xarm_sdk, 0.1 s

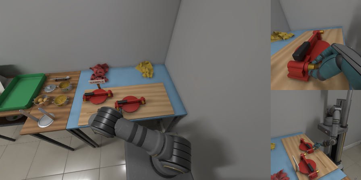R 419 230 46, 82 -3 -57, -3 -100 0, 3, tips 9 26 104, 13 50 105, 5 34 54. Base. Camera 13 150 777, 61 -8 -79, -13 -99 0
arm.set_servo_cartesian([418.9, 229.5, 46.3, -179.9, -55.1, -2.0])
arm.set_gripper_position(35)
arm.move_thumb(9.2, 25.9, 103.9)
arm.move_index(13.3, 49.9, 105.3)
arm.move_middle(4.6, 33.8, 53.7)
base.move(0.0, 0.0, 0.0)

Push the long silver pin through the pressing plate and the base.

arm.set_servo_cartesian([424.6, 230.3, 46.4, -179.6, -55.2, -2.0])
arm.set_gripper_position(0)
arm.move_thumb(13.7, 43.6, 98.2)
arm.move_index(16.4, 32.1, 98.1)
arm.move_middle(4.6, 33.7, 53.7)
base.move(0.1, 0.0, 0.0)
